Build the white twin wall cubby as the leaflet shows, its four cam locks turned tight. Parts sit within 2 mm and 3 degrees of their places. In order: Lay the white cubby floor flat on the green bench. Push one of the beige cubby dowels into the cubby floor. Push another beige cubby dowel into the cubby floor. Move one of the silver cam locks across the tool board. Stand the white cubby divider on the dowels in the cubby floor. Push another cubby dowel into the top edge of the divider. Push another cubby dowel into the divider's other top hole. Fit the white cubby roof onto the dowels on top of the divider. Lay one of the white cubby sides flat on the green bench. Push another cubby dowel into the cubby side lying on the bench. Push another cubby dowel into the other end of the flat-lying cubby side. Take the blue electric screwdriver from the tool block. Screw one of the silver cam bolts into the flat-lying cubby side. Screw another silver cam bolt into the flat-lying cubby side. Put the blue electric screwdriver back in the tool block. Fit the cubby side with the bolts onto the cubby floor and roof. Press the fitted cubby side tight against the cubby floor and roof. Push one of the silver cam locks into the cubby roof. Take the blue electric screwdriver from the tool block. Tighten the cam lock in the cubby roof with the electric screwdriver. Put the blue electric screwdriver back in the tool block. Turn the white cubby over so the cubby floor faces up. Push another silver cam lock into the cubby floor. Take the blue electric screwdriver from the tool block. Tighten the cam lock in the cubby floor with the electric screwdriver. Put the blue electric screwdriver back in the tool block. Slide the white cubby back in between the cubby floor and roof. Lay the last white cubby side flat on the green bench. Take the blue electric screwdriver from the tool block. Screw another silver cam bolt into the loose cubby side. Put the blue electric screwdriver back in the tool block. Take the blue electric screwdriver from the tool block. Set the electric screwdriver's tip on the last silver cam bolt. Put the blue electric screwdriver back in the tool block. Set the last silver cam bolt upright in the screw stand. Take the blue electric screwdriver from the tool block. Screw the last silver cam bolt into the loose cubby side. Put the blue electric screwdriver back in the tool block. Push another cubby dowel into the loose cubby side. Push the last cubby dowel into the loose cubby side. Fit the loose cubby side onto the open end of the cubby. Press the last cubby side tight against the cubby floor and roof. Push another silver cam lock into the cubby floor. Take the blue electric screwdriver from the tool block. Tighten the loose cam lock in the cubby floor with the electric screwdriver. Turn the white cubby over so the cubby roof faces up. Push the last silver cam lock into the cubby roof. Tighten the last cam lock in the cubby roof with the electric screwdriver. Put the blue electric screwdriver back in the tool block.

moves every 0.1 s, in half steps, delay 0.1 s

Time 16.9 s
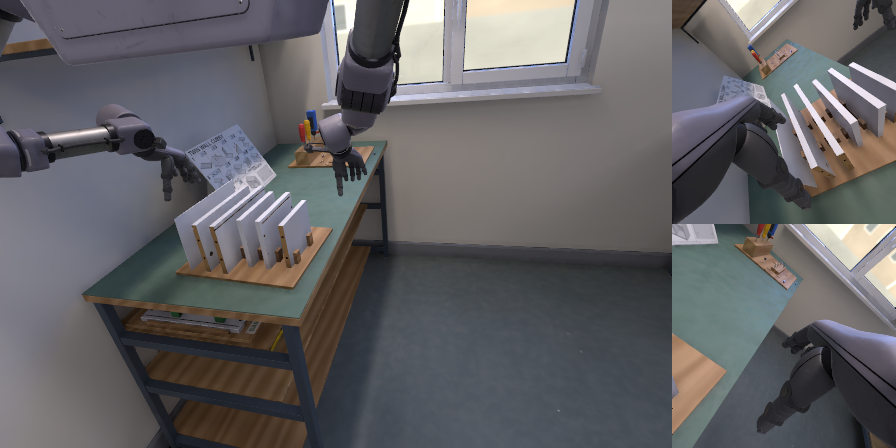C528 R494607517500600500526500596096t515488623i526605624m505606625r484606622l460602603e508522422 L386582478500600500473500404096t515512623i526395624m505394625r484394622l460398603e347521381

hold
B502498502
B507493507
B514486515
B521479522
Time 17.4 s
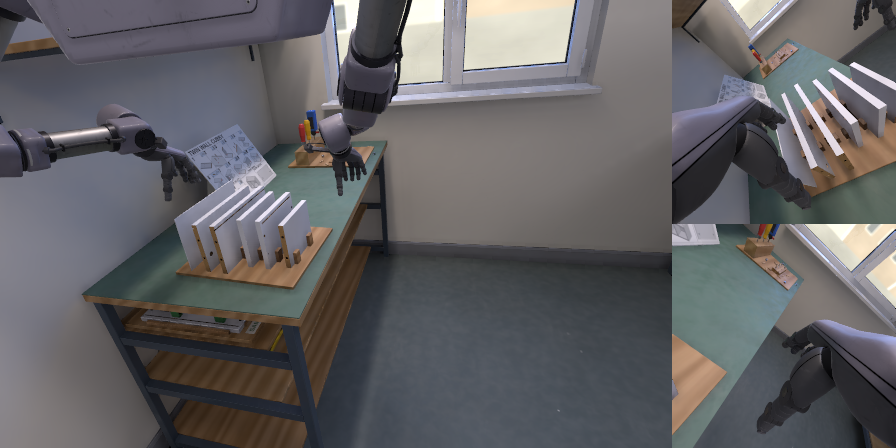C528 R494607519500600500524500597096t515488623i526605624m505606625r484606622l460602603e511522425 L387582479500600500476500403096t515512623i526395624m505394625r484394622l460398603e350521380

B527472529
B533467536
B538463541
B543458546
